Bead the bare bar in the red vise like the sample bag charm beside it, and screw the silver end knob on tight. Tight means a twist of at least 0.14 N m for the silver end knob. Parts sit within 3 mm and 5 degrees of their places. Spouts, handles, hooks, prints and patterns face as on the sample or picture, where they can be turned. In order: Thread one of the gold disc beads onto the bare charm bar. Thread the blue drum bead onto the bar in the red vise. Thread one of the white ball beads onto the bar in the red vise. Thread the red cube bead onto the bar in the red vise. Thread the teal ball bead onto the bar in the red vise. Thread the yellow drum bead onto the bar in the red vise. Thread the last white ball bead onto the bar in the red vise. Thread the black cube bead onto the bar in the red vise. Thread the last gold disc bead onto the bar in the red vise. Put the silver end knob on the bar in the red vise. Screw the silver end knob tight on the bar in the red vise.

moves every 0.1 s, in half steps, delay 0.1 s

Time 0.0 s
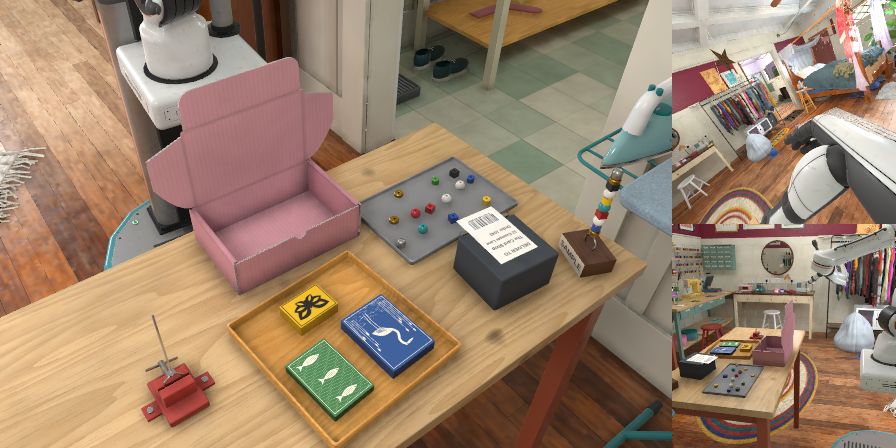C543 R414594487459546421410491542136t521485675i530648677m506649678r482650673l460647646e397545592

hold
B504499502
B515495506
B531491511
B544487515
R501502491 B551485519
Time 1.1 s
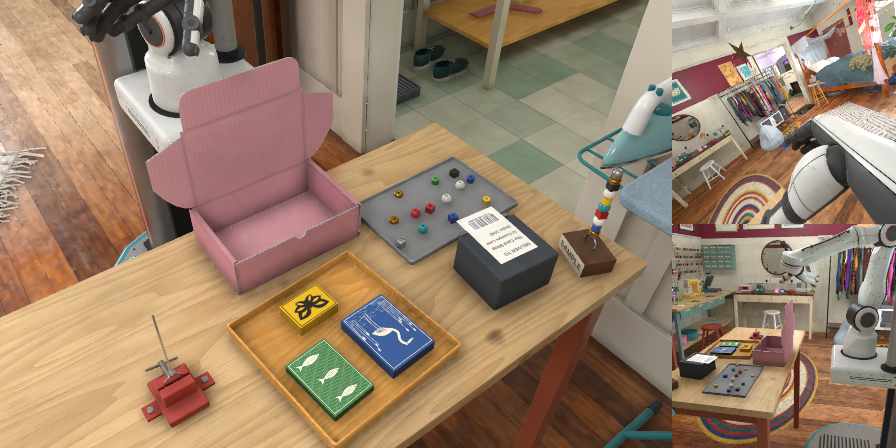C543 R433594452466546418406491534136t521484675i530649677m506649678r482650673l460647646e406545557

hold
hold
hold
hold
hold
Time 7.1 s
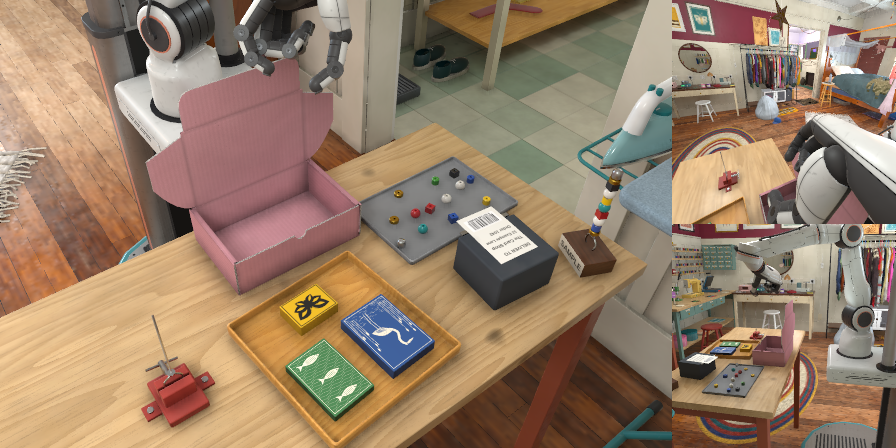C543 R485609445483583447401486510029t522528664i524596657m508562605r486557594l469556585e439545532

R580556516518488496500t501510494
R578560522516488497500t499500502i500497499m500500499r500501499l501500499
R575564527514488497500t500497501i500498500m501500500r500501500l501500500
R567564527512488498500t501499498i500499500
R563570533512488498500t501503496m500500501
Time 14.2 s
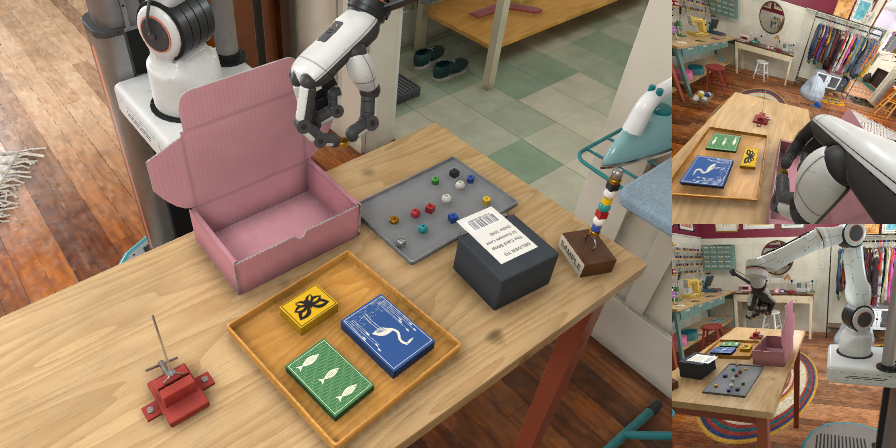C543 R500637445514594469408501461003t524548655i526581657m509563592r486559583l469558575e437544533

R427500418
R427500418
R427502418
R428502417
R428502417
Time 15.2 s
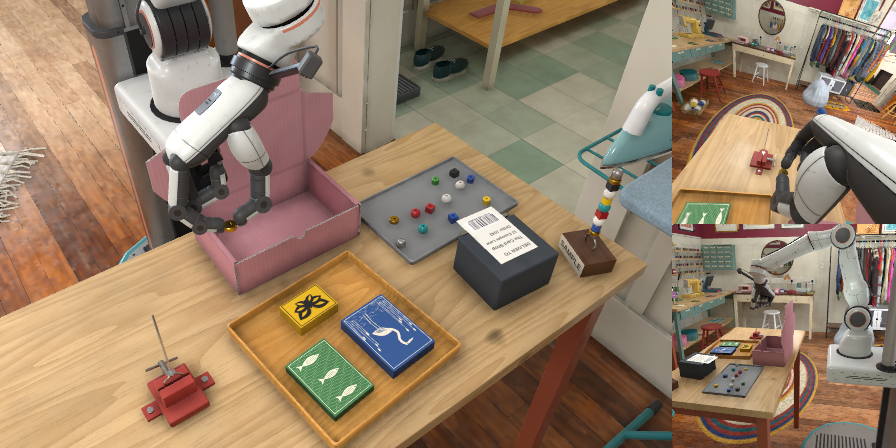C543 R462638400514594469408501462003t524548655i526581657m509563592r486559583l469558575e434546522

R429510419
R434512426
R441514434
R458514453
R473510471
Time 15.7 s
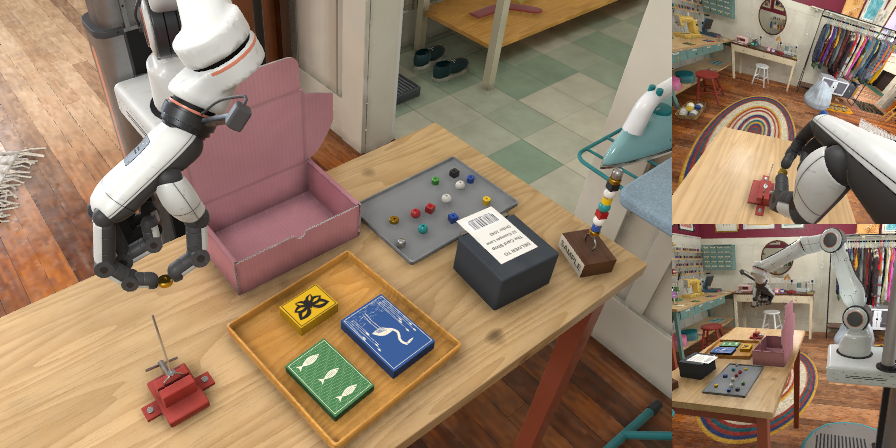C543 R445641379514594469408501462003t525548655i526580657m509563592r486559583l469558575e434550509

R487504488
hold
hold
R499500503498500501500
hold
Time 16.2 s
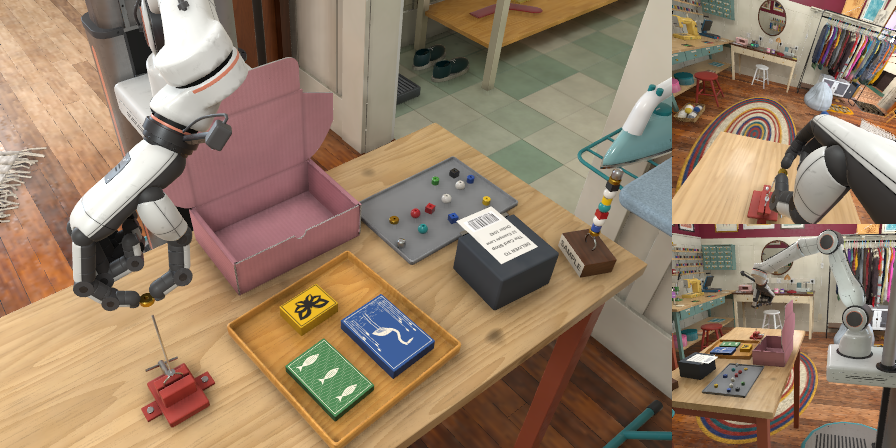C543 R441643375514594468407501462003t525548655i526580657m509563592r486559583l469558575e433551506

hold
hold
hold
R501498504t500505498
hold
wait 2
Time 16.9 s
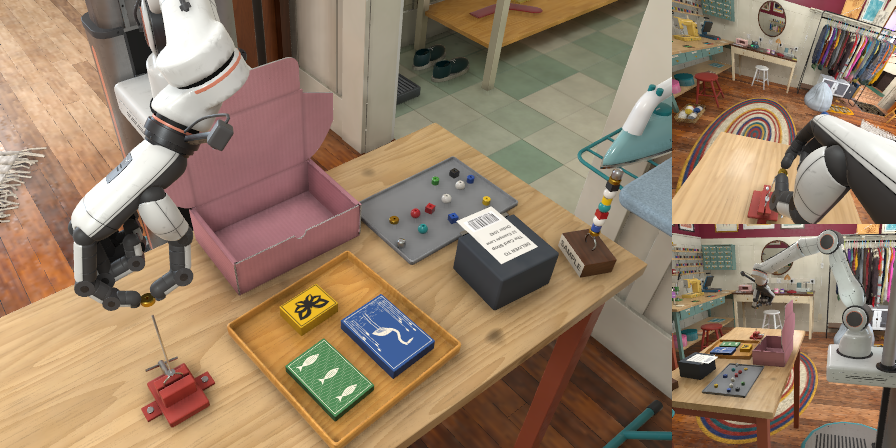C543 R442643375513594468408500462003t525548655i526581657m509563592r486559583l469558575e433551506

R502506495
R506514487
R507516489
R503512497
R499508503
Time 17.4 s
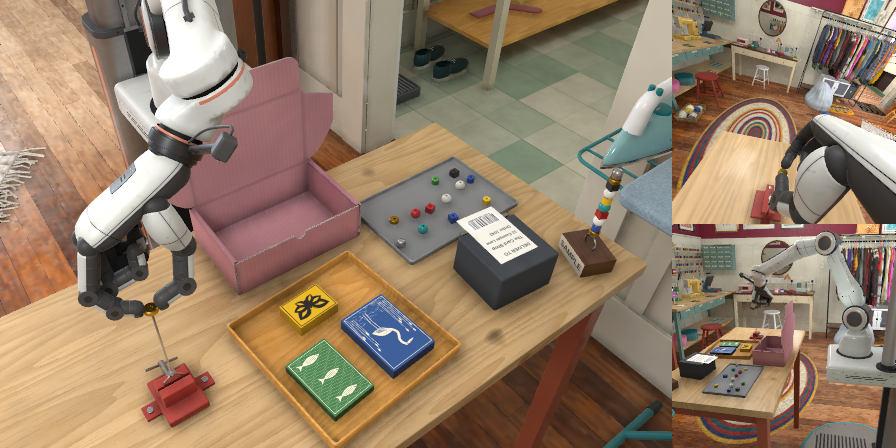C543 R443646373513594468407500462003t525548655i526581657m509563592r486559583l469558575e434552504

R499512503
R499516503
R499522503
R499538503
R498558501
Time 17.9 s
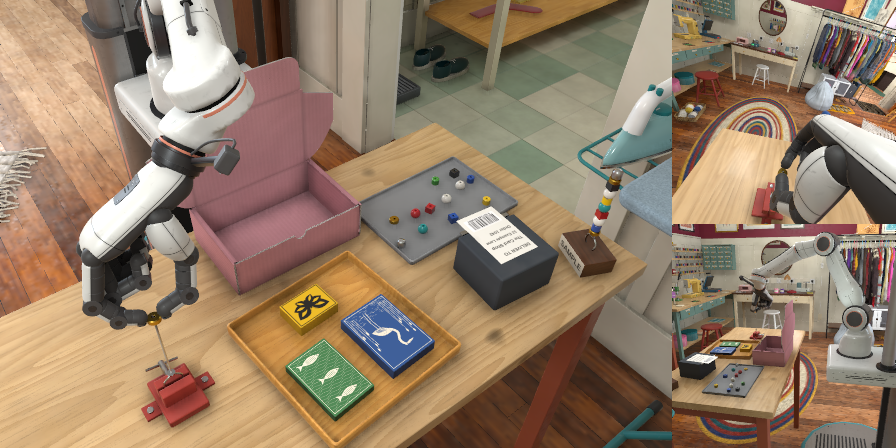C543 R443650373513594468407500462002t525548655i526581657m509563592r486559583l469558575e435553502

R500574500
R501582502
R499578504
R499566503
R499544503
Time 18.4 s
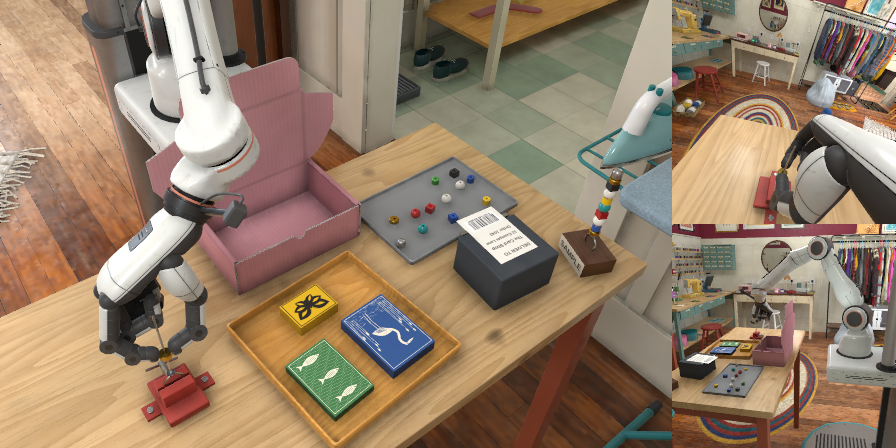C543 R443670373513594468408500462002t525548655i526581657m509563592r486559583l469558575e437557495

R499526503
R499508503
hold
R501498502
hold
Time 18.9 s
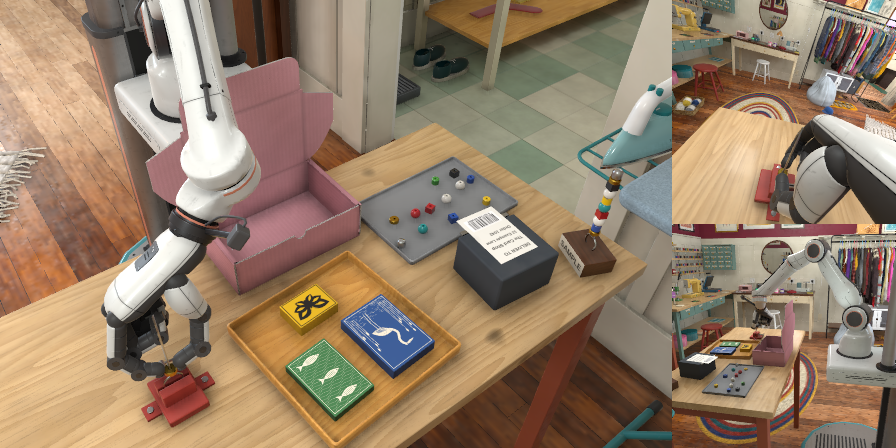C543 R443677373513594468407500462002t525548655i526581657m509563592r486559583l469558575e438560492

Rt500503498i501497499
Rt500501500i500499500
Rt500499500i500501500
Rt500498500
R499496503t500497500i500502500
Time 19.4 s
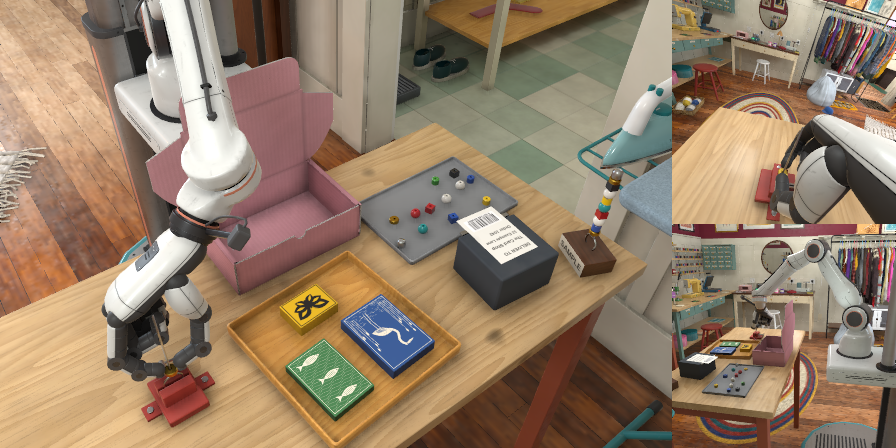C543 R443677373513594468407500462003t525548655i526581657m509563592r486559583l469558575e438560492

R494490513t500495500i499507500m500500503r500499503l500499502
R489482523t500492500i499511500m500499508r500500505
R487476534t500495500m500500508r500500505l500499502
R492474543m500499508r500500505l500500502
R515476550m500499505l501500502
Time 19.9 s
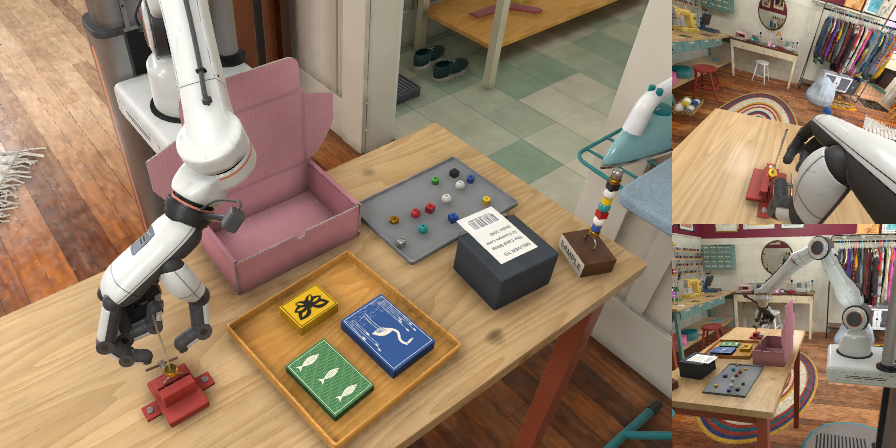C543 R441673379513594467407500462016t525540655i525592657m509563600r486559587l469557577e437557496

R544480554m500499504r500500503l501500502
R569484556502498499500r500500503l501500502
R586486559502496499500l500500502
R589488556503492501500r500499502l500500502
R593486554502488499500l500500502
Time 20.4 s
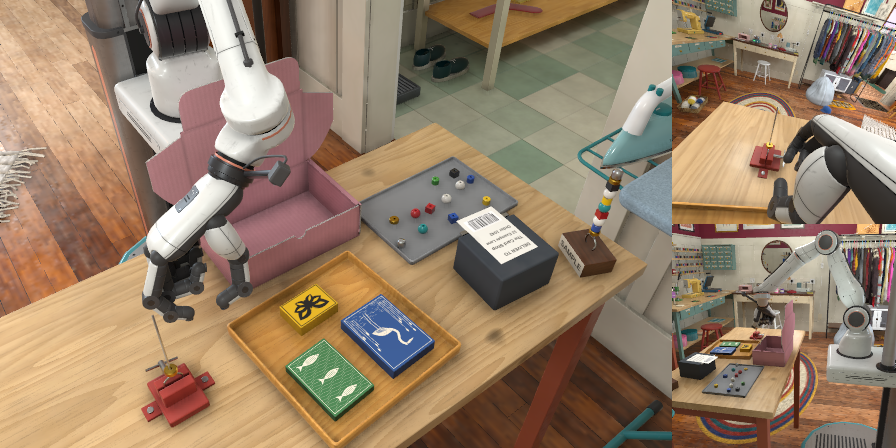C543 R456669393514594467408500460016t525540655i525593657m509562605r486559592l469557581e439551507

R591488553502484499500i500499499r500499501l501500502
R593488554502478499500r500499501l501500502
R591488555501474497500l501499502
R588488558501472497500
R586488559501470497500
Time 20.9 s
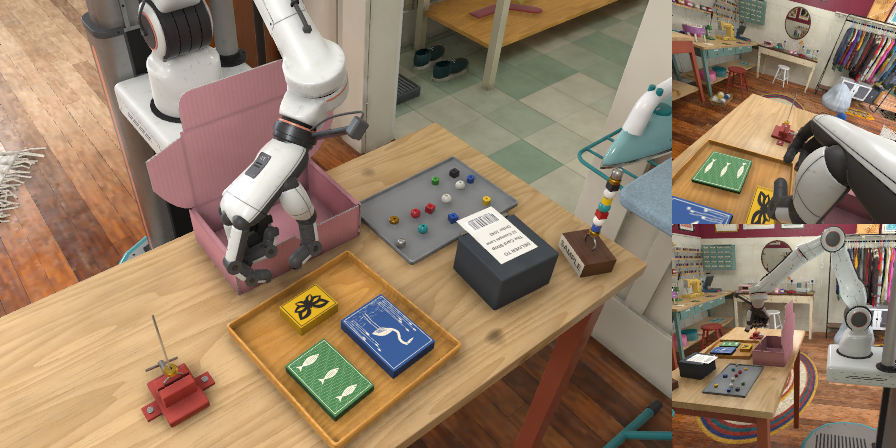C543 R481666408519594470417499444015t525540655i525592656m509562605r486557594l470556584e442549515

R586490563501468497500
R580488565502470499500
R579488568502470499500
R578488570501470497500
R575488575501470497500
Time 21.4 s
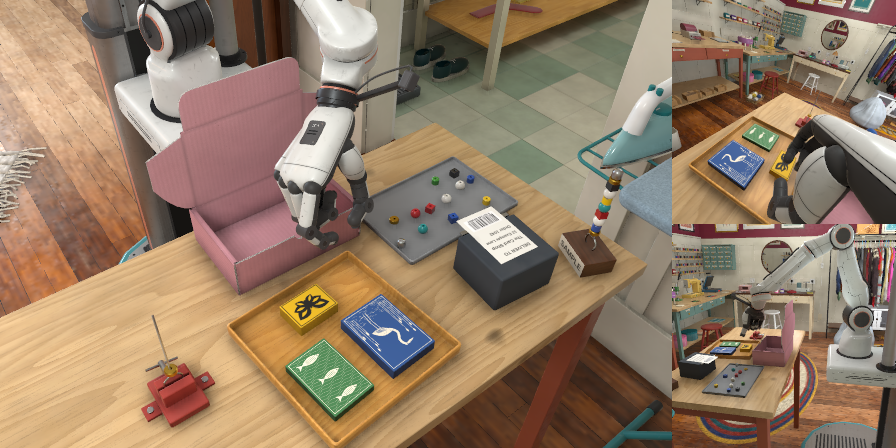C543 R504663426526594477435499424015t525540655i525592656m509562605r486557594l470556584e442547524

R571488577502470499500
R570488579504468499500
R567488582503470497500
R564488586501470497500
R561490589502470499500
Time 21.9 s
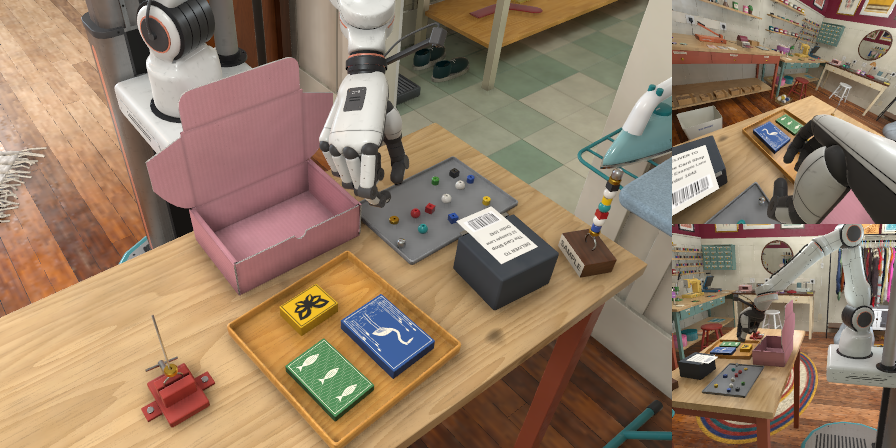C543 R523660448532594485458499409015t525540655i525592656m509562605r486557594l470556584e439545532

R558490586502472499500
R558494588502474499500
R560500587502478499500
R564510586504482499500
R565522581504486499500
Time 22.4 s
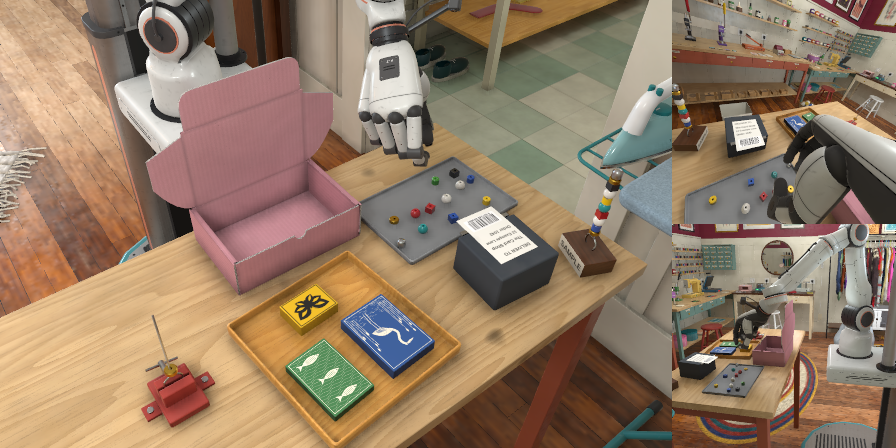C543 R540659472534594492479499402015t525540655i525592656m509562605r486557594l470556584e438544536

R566536572
R564550562501496497500
R561566548
R557576535
R546578522502498499500
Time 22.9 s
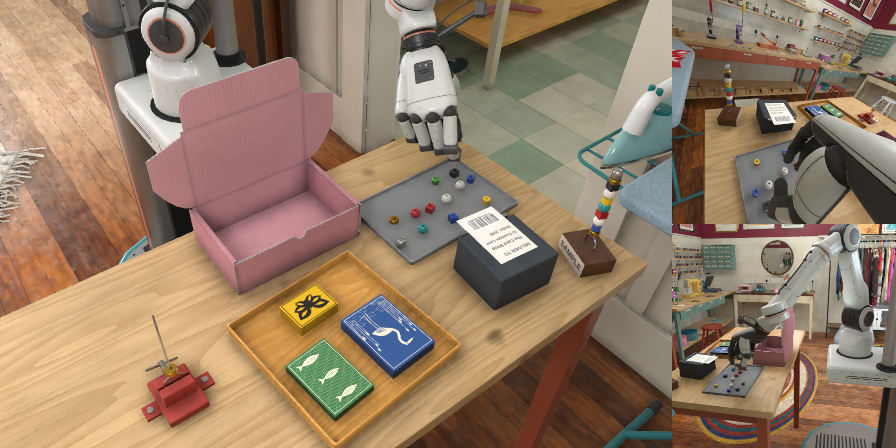C543 R557672489534594494483499401015t525540655i525592656m509562605r486557594l470556584e454549537

R536574511
R524554502
R515534499
R506514498
hold
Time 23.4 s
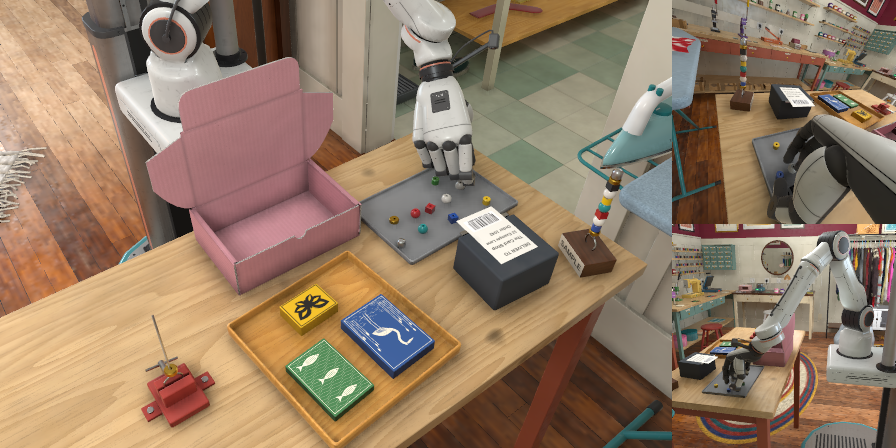C543 R565687491534594494484500401015t525540655i525592656m509562605r486557594l470556584e470557537

R497498499
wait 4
R497498499
hold
hold
hold
R499504498t500505499i500495500
R501510497499500498500
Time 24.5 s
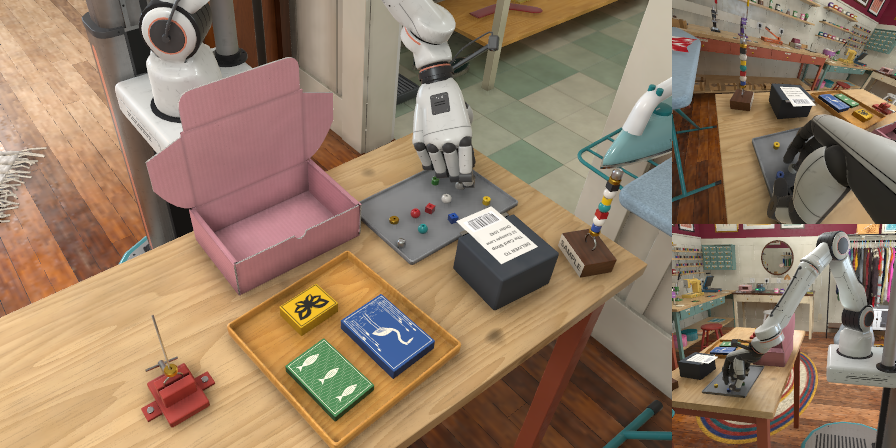C543 R565688491535594494484500401015t525540655i525592656m509562605r486557594l470556584e470557536

R501512497i500495500
R502510499t500502500i501495500
Ri501495500
R498500501t500502500i501495500
Rt499503500i500495500
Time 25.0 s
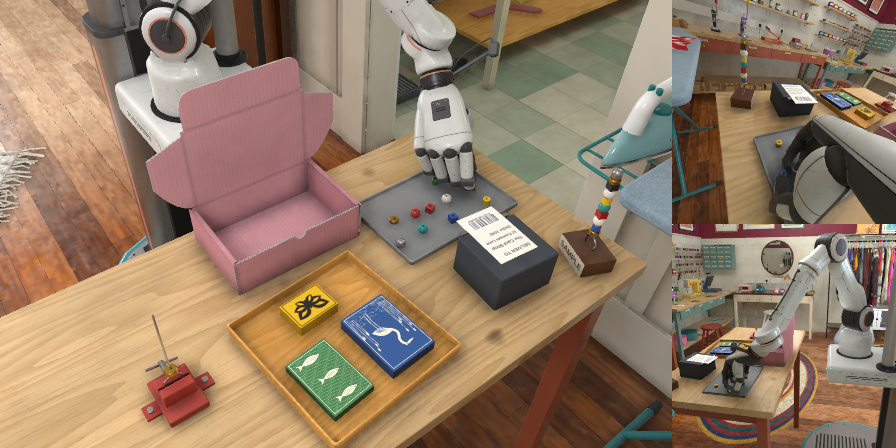C543 R566691490535593494484500401006t525546654i526585657m509561605r486557594l470556584e473558536

Rt499504500i500495500
Rt500504500i500495500
Rt500504500i500495500
Rt500499500i500499500
Rt501502499i501498498m499500499r500500498l500500499
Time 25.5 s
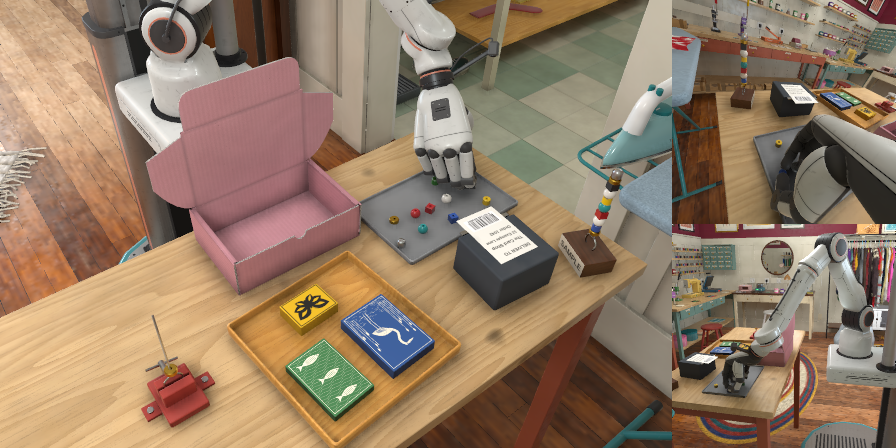C543 R566690491535593494484500401000t524549655i526579657m509561605r486557594l470556584e473558536

Rt501503498i501497497m500500495r500500496l500500496
R497496499t501505498i501496498r500500496l501500496
R495484498m500500495r500500496l501501496
R491470493m500500496r500500496l501501496
R476454474m500500496r500500496
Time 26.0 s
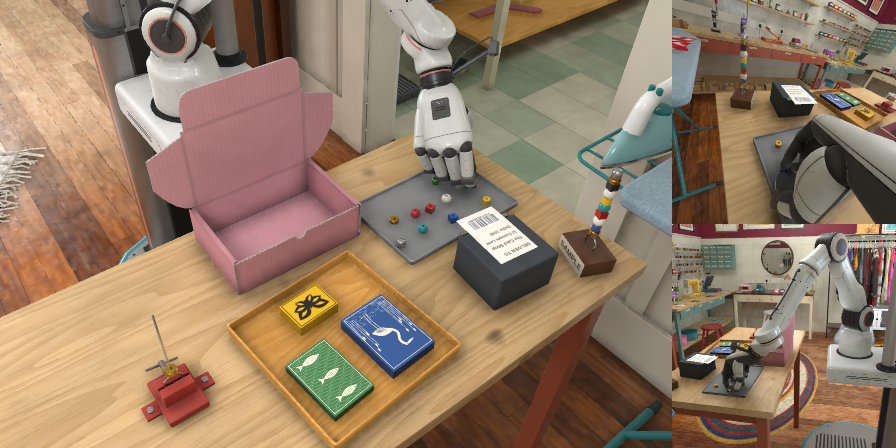C543 R566689490535593494484500401000t525549655i526579657m509562600r486557590l470556580e472558536

R461444454m500500496r500501496l500501497
R448444438
R439450428m500501497r500501498l500501498
R434456421500504500500r499502498
R432462420500508500500
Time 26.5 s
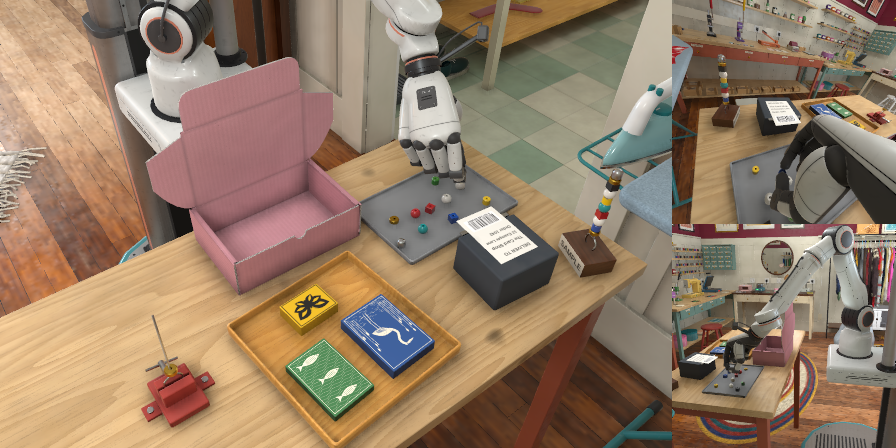C543 R555676477536593495485500401000t525549655i526579657m509562594r486558584l470558576e457550533

R431468418500514500500
R429470419498520501500
R432472420498524501500
R430472423498526501500
R428472421498530501500
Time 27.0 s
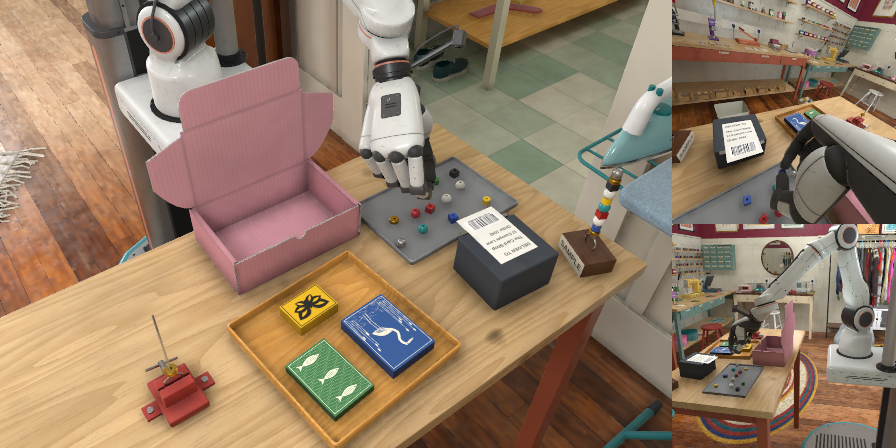C543 R537668455535593491472501404000t525549655i526579657m509563593r486559583l469558575e446547530

R427470424499532503500
R427472424499532503500
R425472427498532501500
R424472427498532501500
R423472432498532501500
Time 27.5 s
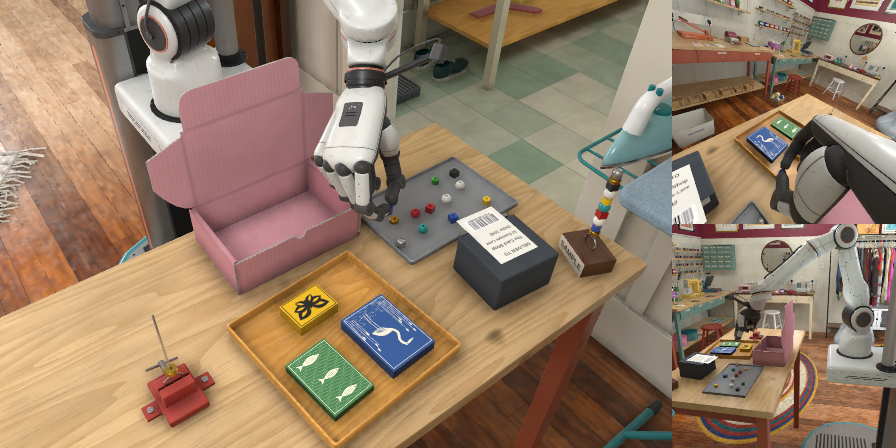C543 R517660434531593482446501416000t525549655i526579657m509563593r486559583l469558575e442546527

R420472430499532503500
R419472431499532503500
R419470433498532501500
R419472437498532501500
R417472438499532503500
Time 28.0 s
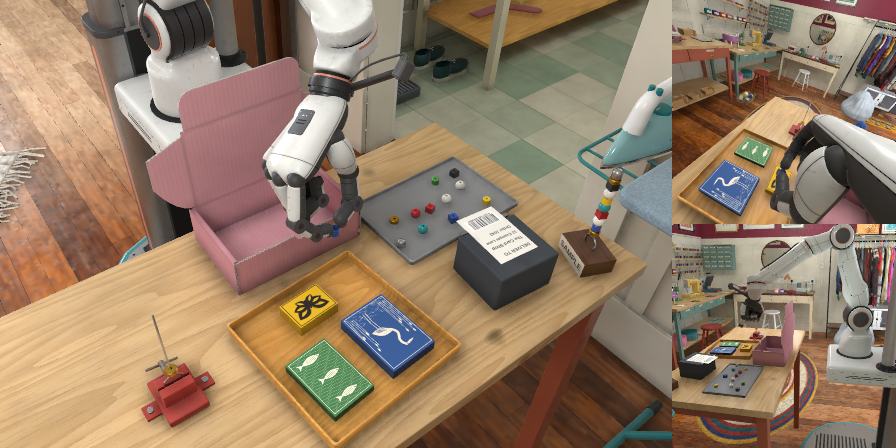C543 R496653415525593474425501434000t525549655i526579657m509563593r486559583l469558575e440546523

R414472437499532503500
R414472437498528501500
R415476439498524501500
R412476437499518503500
R414478437499514503500
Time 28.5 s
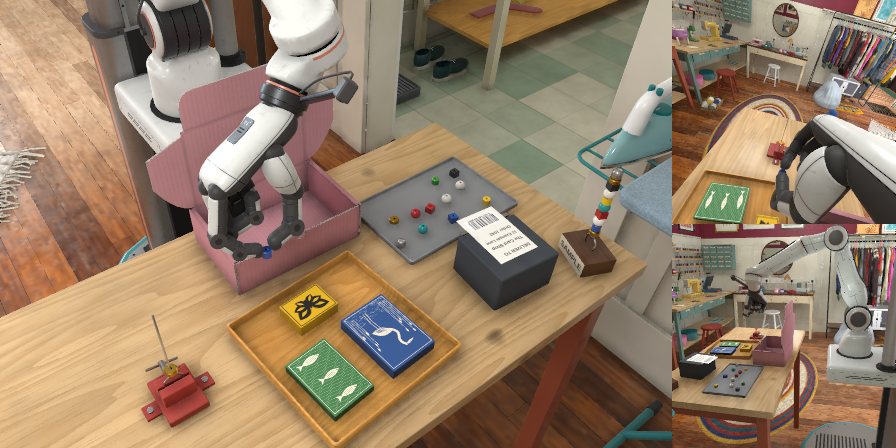C543 R473646397517593469410502456000t525549655i526579657m509563593r486559583l469558575e438548517

R414482435
R414488435496504501500
R419494437
R432500445
R449504458
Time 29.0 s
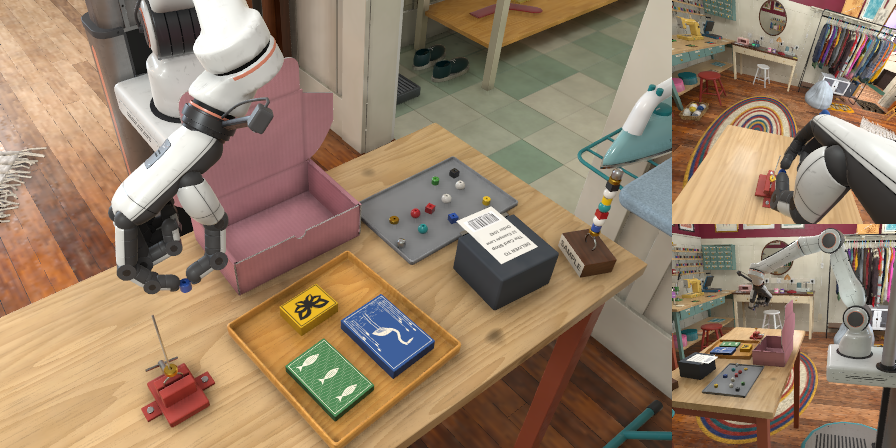C543 R450642380515593468408501462000t525549655i526579657m509563593r486559583l469558575e435550508

R470504475
R486502490
R497500499
R501498502
hold
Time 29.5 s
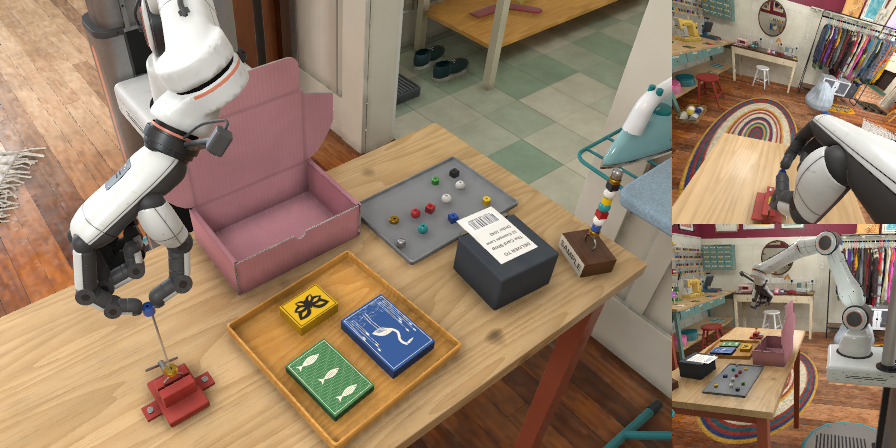C543 R442643373514593467407501462000t525549655i526579657m509563593r486559583l469558575e434552504

hold
hold
R501498504
hold
hold
hold
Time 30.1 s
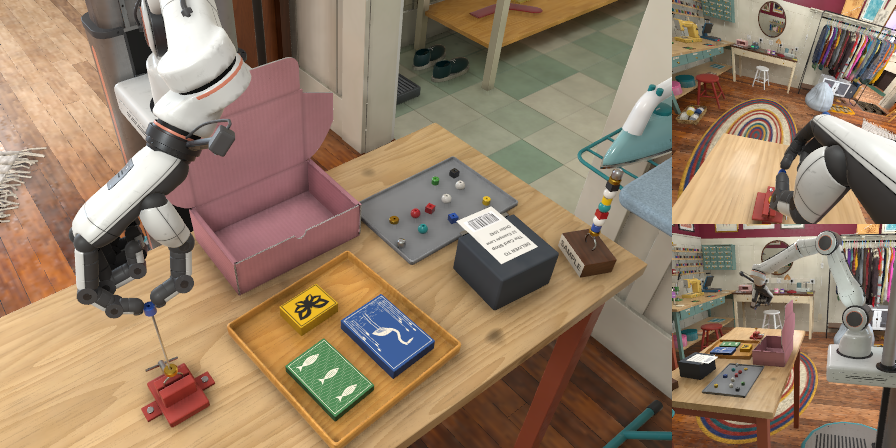C543 R442643373514593467407500462000t525549655i526579657m509563593r486559583l469558575e434552504

R499502504
R502508506
R501512504
R499516503
R497518503
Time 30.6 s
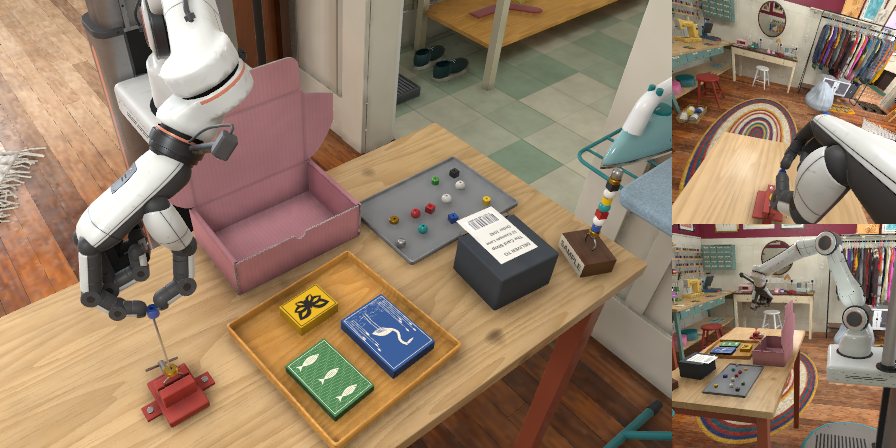C543 R443646373514593467407500462000t525550655i526579657m509563593r486559583l469558575e434552504

R499524503
R501538502
R501560502t499503499r500501499
R500580500
R501582497
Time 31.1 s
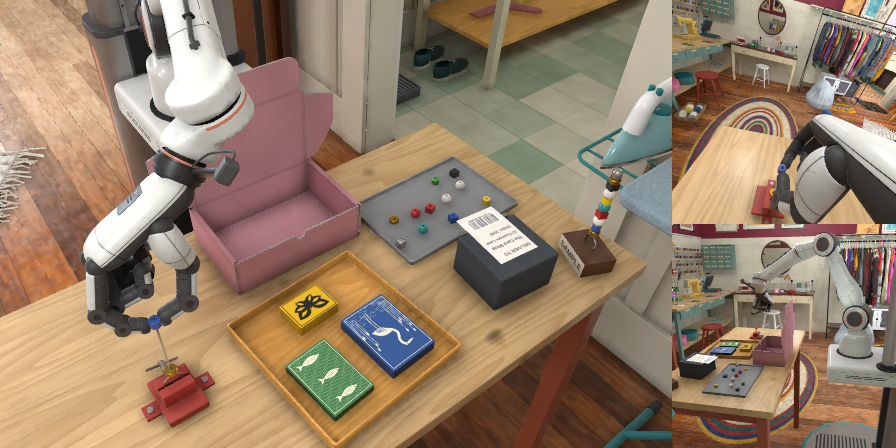C543 R442656374514593467407500462000t523550654i526579657m509563593r486559583l469558575e435553502

R502572499t502503499
R503560501
R501542502
R502526499
R502510499
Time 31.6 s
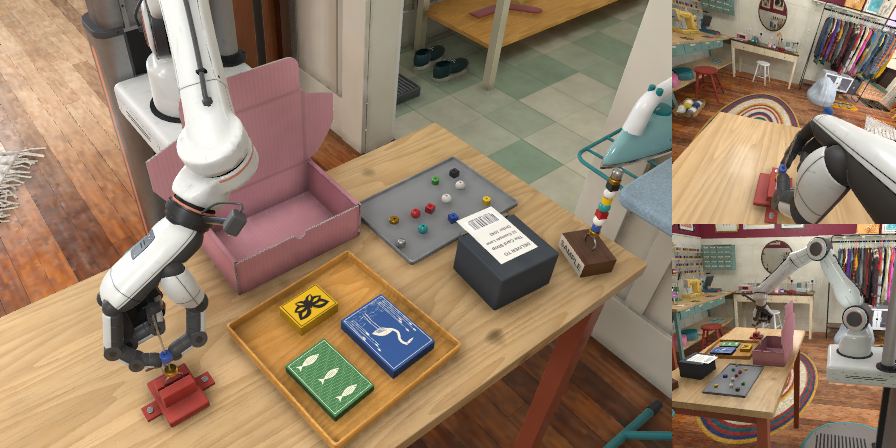C543 R442673374514593467407500462000t523550654i526579657m509563593r486560583l469558575e437558494

R502502499
hold
hold
R502502499
R502506499
R502508499
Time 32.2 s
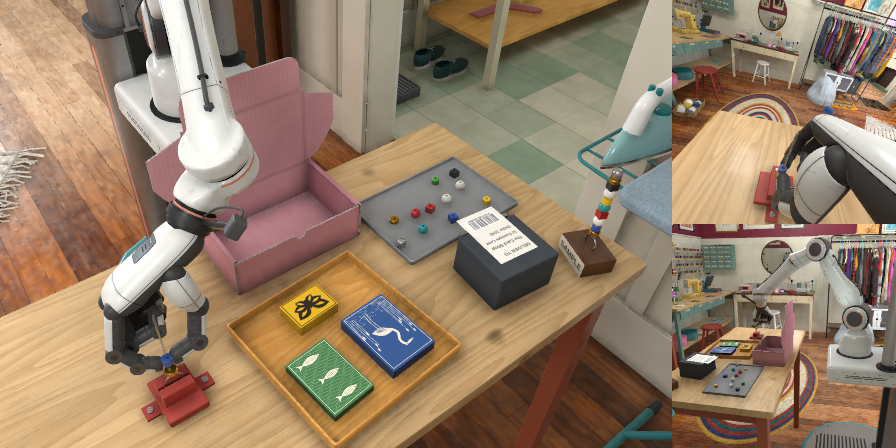C543 R442674374514593467407500462000t523550654i526579657m509563593r486560583l469558575e437558494

R502506499
hold
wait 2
Rt501502500i500498499
R502496499t499500500i500499500
Rt500499500i500501500
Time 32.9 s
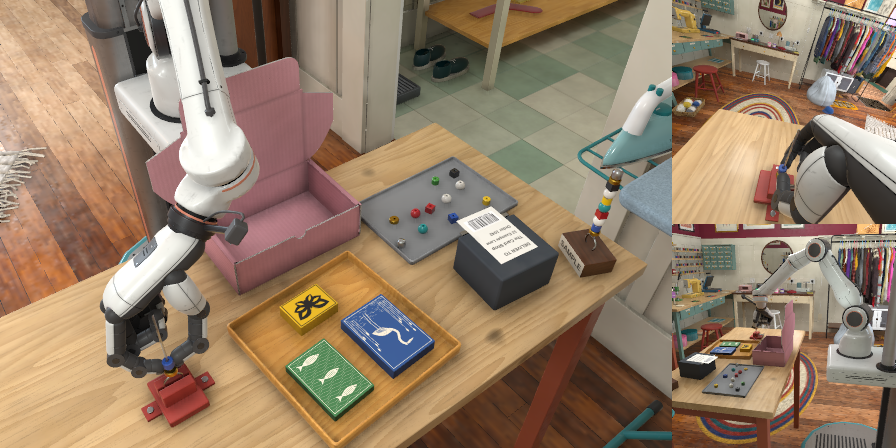C543 R442676374514593467407500462000t523550654i526579657m509563593r486560583l469558575e438559493

R501494502t500498500i500502500
R497488510t501497500i500502500
R491480522t501497500i500503500
R488474538t501492500i499510499m500499505r500499503l500499502
R490472550t500490500i498513499m500499508r500500505l500500504
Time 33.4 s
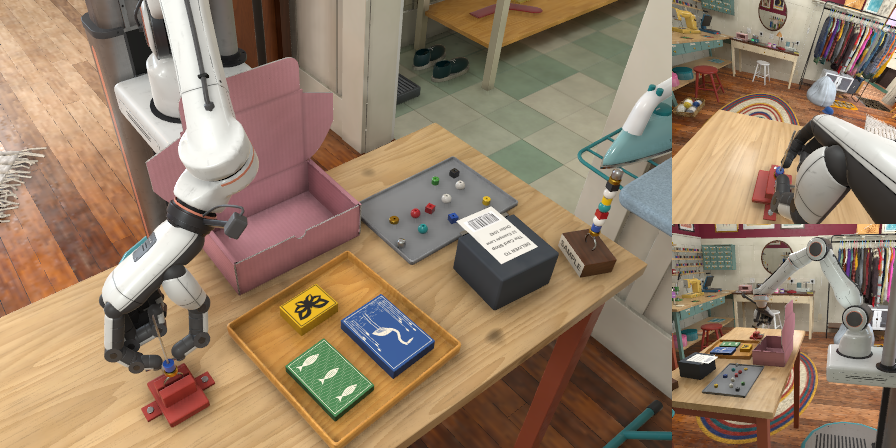C543 R442674376514593466407500462004t523547654i526582657m509563593r486560583l469558575e437557495

R514474559t500493500m500500509r500500506l500499505
R543476568m500500507r500500505l500500504
R566478572503502501500
R575478575503504501500m500500503r500500503l501500502
R580480576502504499500r500500503l501500502
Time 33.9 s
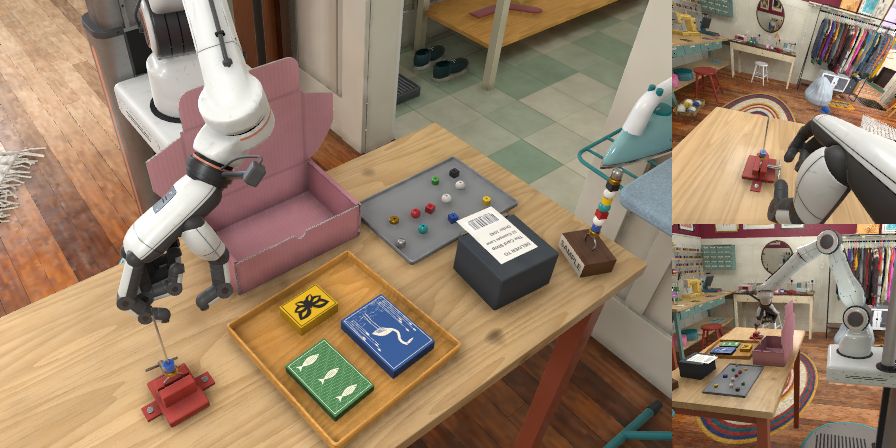C543 R449667392513593466407500463019t523538654i524595656m509562604r486559590l469557581e437550508

R582482575502506499500r500499502
R585482574502508499500r500499502l500499502
R585484572504508499500r500499501
R585486572504508499500r500499501
R587490573503510497500l501499501
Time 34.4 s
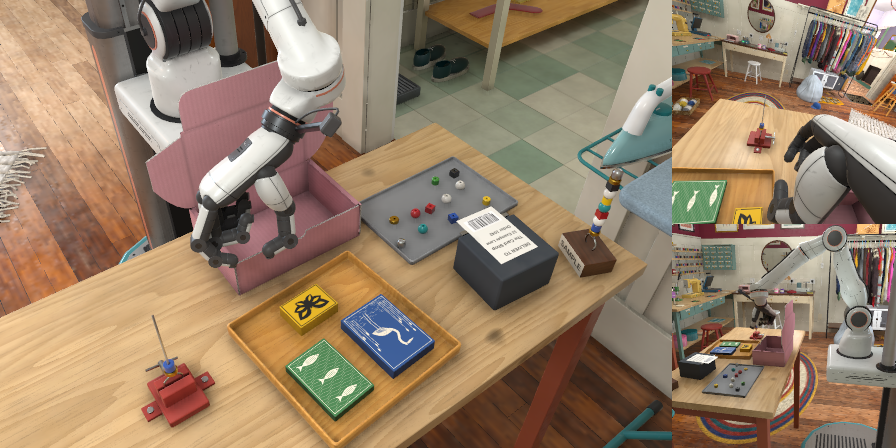C543 R470662412510593465405499469019t524538654i524595656m509562605r486558593l469556584e441548517

R588494575501510497500
R587498573502510499500
R585502572504508499500
R585508574504508499500
R585512574504510499500
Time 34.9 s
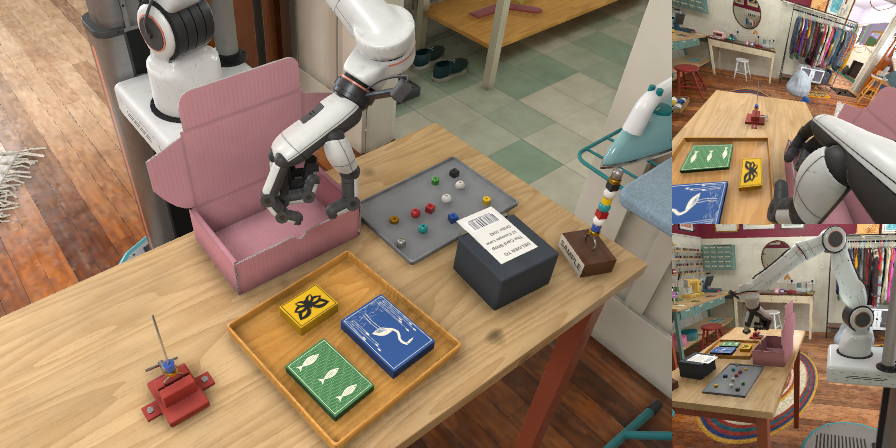C543 R493661432507593465402499478019t524538654i524595656m509562605r486557594l470555585e450550520

R585516572502510499500
R585520572501508497500
R583522573503508497500
R582526571503508497500
R581530569501506497500
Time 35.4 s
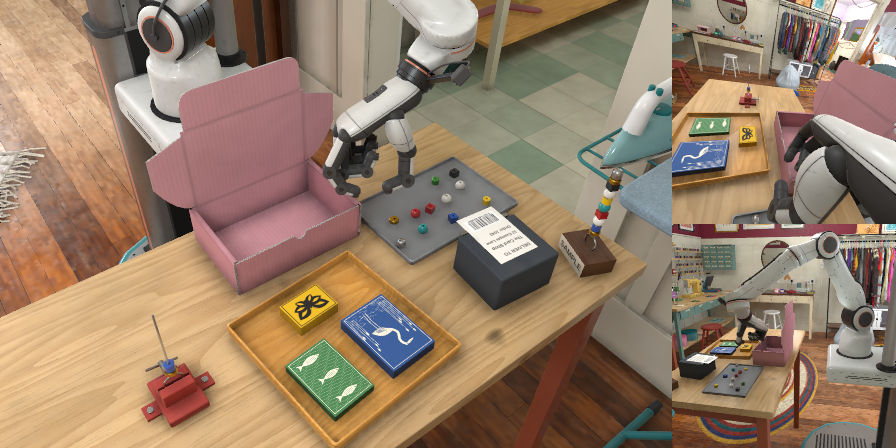C543 R516665452504593465401499487019t524538654i524595656m509562605r486557594l470555585e465556521

R580534570
R580536570
R581540567502500499500
R579544563
R571552551
